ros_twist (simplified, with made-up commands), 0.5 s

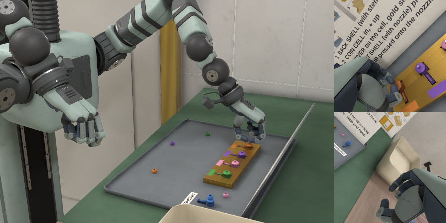R 455 -308 175, 1 1 -100, 100 0 1, 10, tips 14 23 90, 14 56 92, 6 36 62, -8 34 55. L 586 151 32, 0 0 -100, -97 -25 0, 0, tips 15 -29 91, 16 -45 92, 5 -36 62, -8 -34 56. Base. Camera 1019 -879 549, -52 78 -36, 84 55 -1

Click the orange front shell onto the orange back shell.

right_twist: {linear: {x: -0.001, y: 0.000, z: 0.000}, angular: {x: 0.00, y: 0.00, z: 0.00}}
right_gripper: {position: 0.010}
right_thumb: {thumb_x: 0.000, thumb_y: 0.000, thumb_z: 0.000}
right_index: {index_x: 0.000, index_y: 0.000, index_z: 0.000}
right_middle: {middle_x: 0.000, middle_y: 0.000, middle_z: 0.000}
right_ring: {ring_x: 0.000, ring_y: 0.000, ring_z: 0.000}
left_twist: {linear: {x: -0.008, y: 0.003, z: -0.042}, angular: {x: 0.00, y: 0.00, z: 0.00}}
left_gripper: {position: 0.000}
left_thumb: {thumb_x: 0.002, thumb_y: -0.013, thumb_z: -0.007}
left_index: {index_x: 0.002, index_y: 0.010, index_z: -0.007}
left_middle: {middle_x: 0.000, middle_y: 0.000, middle_z: -0.002}
left_ring: {ring_x: 0.000, ring_y: 0.000, ring_z: -0.002}
cmd_vel: {linear: {x: 0.000, y: 0.000}, angular: {z: 0.000}}
